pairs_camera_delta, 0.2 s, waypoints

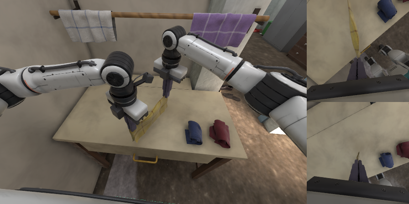R 63 -38 567, -1 65 76, 78 49 -40, 2. L -82 97 448, -3 65 76, 78 49 -39, 2. Base. Head 6 49. Camera 1358, 0 -66 -75

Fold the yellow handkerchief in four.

R: position x=-25 y=-8 z=+7 rotation rx=+0.8 ry=-10.7 rz=-10.0 grip=-2 | L: position x=+25 y=+11 z=-10 rotation rx=+0.0 ry=-10.0 rz=-10.9 grip=+3 | base forward=+0 left=+0 turn_left=+0.0
